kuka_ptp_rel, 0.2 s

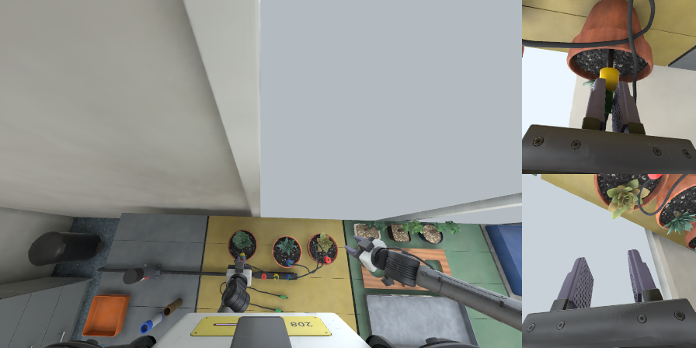R joints -39 81 -27 129 13 -29 35, 203 -357 301, 32 27 -91, -64 77 0, 44. L joints -44 5 -30 107 -47 -41 48, 137 86 172, 57 0 -82, 4 100 3, 12. Torso joints 718. Base. Head 0 69. Camera 216 0 1021, 36 0 -93, 0 -100 0

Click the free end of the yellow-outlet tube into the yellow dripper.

R: PTP_REL {A1 0.14, A2 -0.09, A3 -0.07, A4 -0.08, A5 0.13, A6 0.01, A7 -0.18}
L: PTP_REL {A1 -0.05, A2 0.08, A3 -0.03, A4 0.29, A5 0.05, A6 0.03, A7 -0.03}
L: GRIP(0.4)
